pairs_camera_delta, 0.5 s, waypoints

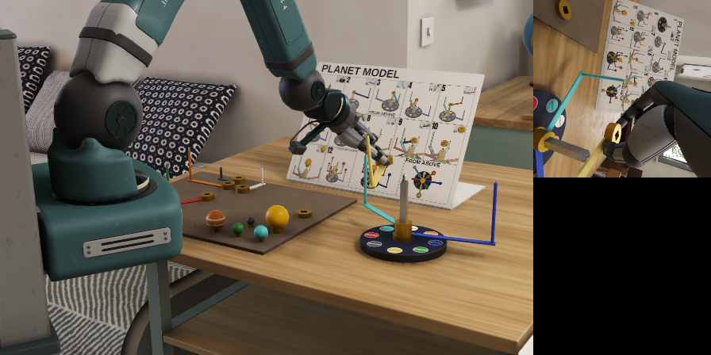R 210 -39 1455, 76 63 16, 4 -29 96, 15, tips 15 26 124, 15 66 125, 7 45 63. Base. Camera 1372, -3 -96 -29

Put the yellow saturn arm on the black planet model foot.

position x=+33 y=+9 z=-22 rotation rx=+0.2 ry=+3.7 rz=+1.2 grip=-15 thumb thumb_x=+1 thumb_y=+16 thumb_z=-5 index index_x=+3 index_y=-15 index_z=-5 middle middle_x=+0 middle_y=+0 middle_z=+1 | base forward=+0 left=+0 turn_left=+0.0
